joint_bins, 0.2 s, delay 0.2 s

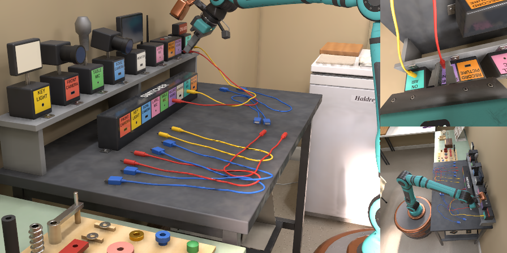R joints 25 7 91 18 49 -30, 800 -288 160, 59 -2 -81, 4 100 0, 11. Camera 211 1380 463, 31 -89 -32, -94 -33 1

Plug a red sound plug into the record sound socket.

127 130 126 127 128 129 0
